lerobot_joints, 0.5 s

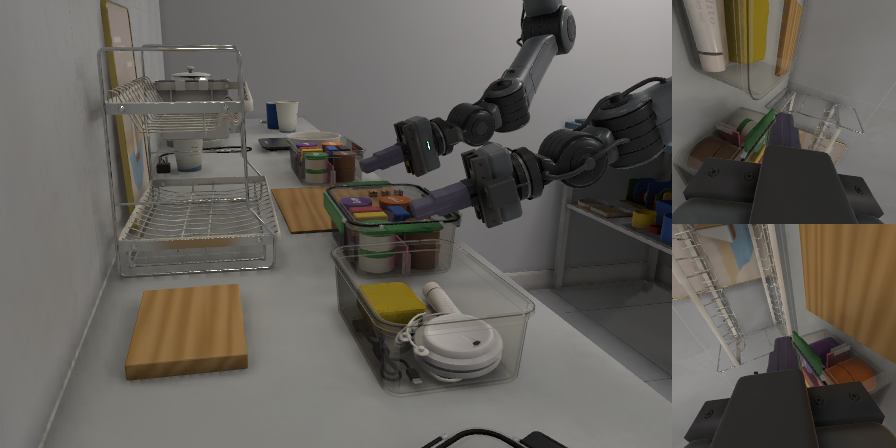R joints -30 13 -39 99 36 5 97, 342 -101 111, 95 9 -31, -31 1 -95, 0. L joints -39 7 -11 104 6 8 92, 353 192 112, 95 -11 -30, 30 -2 95, 0. Torso joints 697. Base. Camera 631 916 324, -21 -93 -29, -98 22 0
{"right_j1.pos": -29.8, "right_j2.pos": 13.0, "right_j3.pos": -39.0, "right_j4.pos": 99.4, "right_j5.pos": 35.9, "right_j6.pos": 5.2, "right_j7.pos": 97.2, "right_grip.pos": 0, "left_j1.pos": -39.1, "left_j2.pos": 7.1, "left_j3.pos": -11.1, "left_j4.pos": 104.1, "left_j5.pos": 6.4, "left_j6.pos": 7.8, "left_j7.pos": 92.3, "left_grip.pos": 0, "t1.pos": 697.5, "forward.pos": 0.0, "left.pos": 0.0, "turn_left.pos": 0.0}

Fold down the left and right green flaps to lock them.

{"right_j1.pos": -28.7, "right_j2.pos": 11.2, "right_j3.pos": -39.6, "right_j4.pos": 93.4, "right_j5.pos": 37.9, "right_j6.pos": 15.3, "right_j7.pos": 98.5, "right_grip.pos": 0, "left_j1.pos": -37.7, "left_j2.pos": 7.6, "left_j3.pos": -11.2, "left_j4.pos": 99.0, "left_j5.pos": 5.5, "left_j6.pos": 18.3, "left_j7.pos": 93.0, "left_grip.pos": 0, "t1.pos": 697.7, "forward.pos": 0.0, "left.pos": 0.1, "turn_left.pos": 0.0}
